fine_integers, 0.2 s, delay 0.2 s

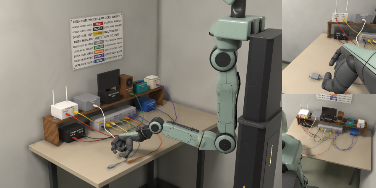R 521 223 825, 17 54 -83, 98 -19 8, 13, tips 22 34 128, 23 79 131, 8 52 89, -14 48 79. Base. Camera -650 1600 1760, 56 -76 -32, -80 -59 0
52098,22309,82474,-20917,-17601,-7141,1271,2214,3386,12839,2316,7902,13056,816,5233,8924,-1352,4832,7944,0,0,0

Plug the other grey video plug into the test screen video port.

52461,22330,82242,-20917,-17580,-7091,1278,2222,3440,12845,2312,7906,13051,737,5242,8951,-1353,4858,7888,-832,0,0
